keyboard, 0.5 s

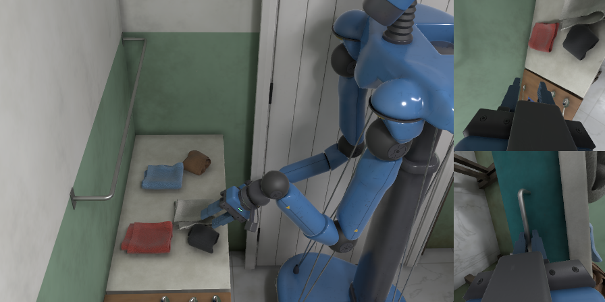R 16 1326 1320, -83 45 -32, -47 -88 -2, 14. L -28 994 960, -77 64 6, 64 77 3, 39. Base. Camera 2014, 1 62 79, 100 -2 0

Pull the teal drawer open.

R> x8
